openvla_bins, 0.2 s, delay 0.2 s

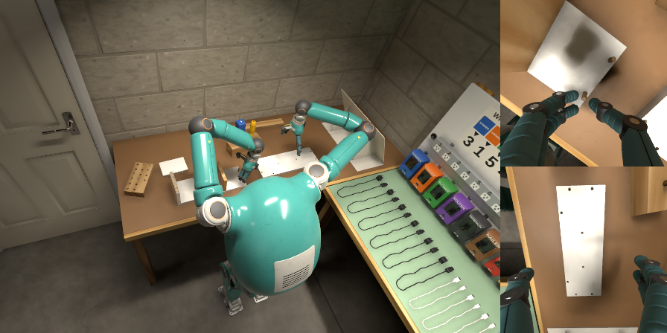R 214 -125 1523, -12 63 77, -40 -74 54, 126, tips 0 -81 142, 12 80 143, -12 80 143. L -24 56 1494, -23 64 73, 54 -54 64, 14, tips 0 16 146, 12 -15 147, -12 -14 146. Base. Camera 1234, 12 -63 -77

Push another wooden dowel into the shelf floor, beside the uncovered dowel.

128 128 128 128 128 128 255 128 128 128 128 128 128 128 128 128 123 131 126 131 136 122 29 128 128 128 128 128 128 128 128 128 128 128 128
